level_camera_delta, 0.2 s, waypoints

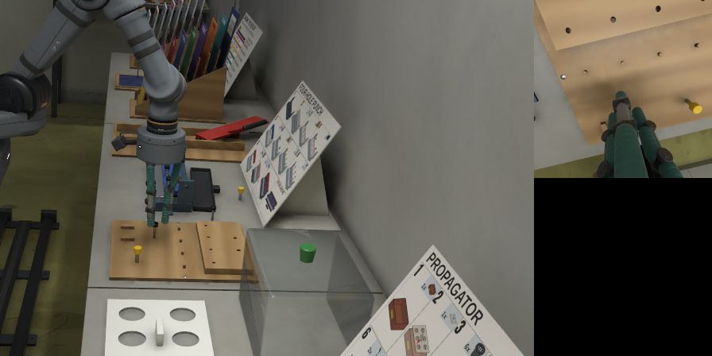R -163 690 1518, 0 100 0, 63 0 -77, 26. Base. Camera 742, 4 35 93, 99 -12 0

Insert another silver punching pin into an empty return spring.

R500510500500500500500 B500500500
